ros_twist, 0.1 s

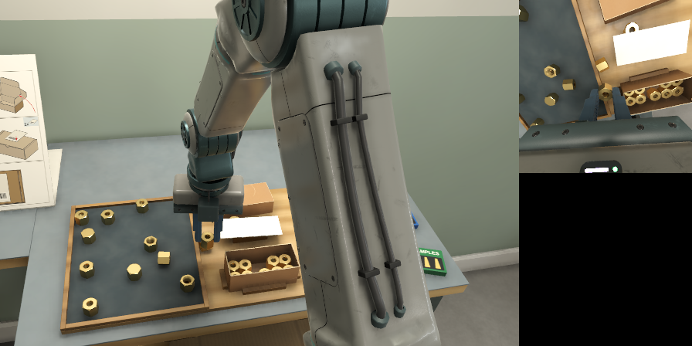R 509 67 889, 1 0 -100, -19 -98 -1, 21. Base. Camera -36 171 1509, 72 -25 -65, -25 -96 9

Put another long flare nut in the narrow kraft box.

twist: {linear: {x: -0.083, y: -0.211, z: 0.037}, angular: {x: -0.02, y: 0.00, z: 0.40}}
gripper: {position: 0.012}
cmd_vel: {linear: {x: 0.000, y: 0.000}, angular: {z: 0.00}}
